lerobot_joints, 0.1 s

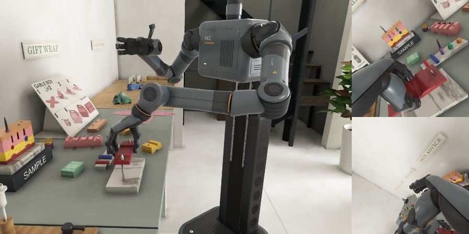R joints -10 45 11 140 -116 29 -90, 461 -113 454, 35 93 9, 94 -35 -6, 96, tips 17 -13 122, 29 106 123, 6 107 125, -18 107 121. L joints 39 39 -54 100 40 -57 26, 598 47 108, -1 0 -100, -81 59 0, 45, tips 17 -14 124, 26 -75 125, 6 -76 125, -15 -76 121. Torso joints 771. Base. Camera 924 773 471, -57 -77 -30, -80 59 1
{"right_j1.pos": -10.0, "right_j2.pos": 44.9, "right_j3.pos": 10.7, "right_j4.pos": 139.7, "right_j5.pos": -116.5, "right_j6.pos": 28.7, "right_j7.pos": -90.5, "right_grip.pos": 100, "right_thumb_x.pos": 16.8, "right_thumb_y.pos": -12.7, "right_thumb_z.pos": 121.9, "right_index_x.pos": 29.1, "right_index_y.pos": 106.0, "right_index_z.pos": 123.5, "right_middle_x.pos": 5.6, "right_middle_y.pos": 107.0, "right_middle_z.pos": 124.6, "right_ring_x.pos": -18.0, "right_ring_y.pos": 106.8, "right_ring_z.pos": 121.1, "left_j1.pos": 39.0, "left_j2.pos": 39.4, "left_j3.pos": -53.6, "left_j4.pos": 100.4, "left_j5.pos": 39.7, "left_j6.pos": -56.7, "left_j7.pos": 25.7, "left_grip.pos": 47, "left_thumb_x.pos": 16.7, "left_thumb_y.pos": -14.3, "left_thumb_z.pos": 123.8, "left_index_x.pos": 26.1, "left_index_y.pos": -75.3, "left_index_z.pos": 124.8, "left_middle_x.pos": 5.6, "left_middle_y.pos": -75.7, "left_middle_z.pos": 124.6, "left_ring_x.pos": -15.2, "left_ring_y.pos": -75.8, "left_ring_z.pos": 121.3, "t1.pos": 770.8, "forward.pos": 0.0, "left.pos": 0.0, "turn_left.pos": 0.0}

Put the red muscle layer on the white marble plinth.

{"right_j1.pos": -10.1, "right_j2.pos": 44.9, "right_j3.pos": 10.7, "right_j4.pos": 139.7, "right_j5.pos": -116.4, "right_j6.pos": 28.6, "right_j7.pos": -90.5, "right_grip.pos": 100, "right_thumb_x.pos": 16.8, "right_thumb_y.pos": -12.7, "right_thumb_z.pos": 121.9, "right_index_x.pos": 29.1, "right_index_y.pos": 105.9, "right_index_z.pos": 123.5, "right_middle_x.pos": 5.6, "right_middle_y.pos": 107.0, "right_middle_z.pos": 124.6, "right_ring_x.pos": -18.0, "right_ring_y.pos": 106.8, "right_ring_z.pos": 121.1, "left_j1.pos": 37.7, "left_j2.pos": 38.2, "left_j3.pos": -54.7, "left_j4.pos": 98.0, "left_j5.pos": 37.9, "left_j6.pos": -54.3, "left_j7.pos": 25.4, "left_grip.pos": 31, "left_thumb_x.pos": 19.5, "left_thumb_y.pos": -36.4, "left_thumb_z.pos": 119.8, "left_index_x.pos": 25.2, "left_index_y.pos": -62.9, "left_index_z.pos": 122.6, "left_middle_x.pos": 5.6, "left_middle_y.pos": -69.4, "left_middle_z.pos": 123.4, "left_ring_x.pos": -15.2, "left_ring_y.pos": -72.1, "left_ring_z.pos": 120.2, "t1.pos": 770.8, "forward.pos": 0.0, "left.pos": 0.0, "turn_left.pos": 0.0}
